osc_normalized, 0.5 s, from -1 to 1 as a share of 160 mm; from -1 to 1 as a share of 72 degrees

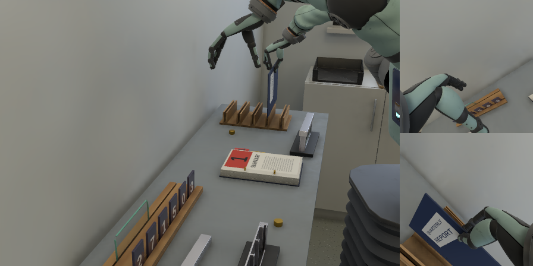R 323 -624 195, 0 1 -100, 96 -28 -1, 0, tips 13 33 104, 18 42 105, 3 43 104. L 483 -40 343, 0 0 -100, -100 0 0, 81, tips 13 10 103, 18 -89 104, 3 -90 105. Base. Camera 535 1004 571, 2 -93 -35, -100 -3 1

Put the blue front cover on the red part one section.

[0.348, 0.508, 0.293, 0.223, 0.137, -0.228, 1.00, 0.000, 0.000, 0.000, 0.000, 0.000, 0.000, 0.000, 0.000, 0.000, 0.003, 0.000, -0.001, 0.000, 0.000, 0.000, -1.00, 0.000, 0.000, 0.000, 0.000, 0.000, 0.000, 0.000, 0.000, 0.000, 0.000, 0.000, 0.000]
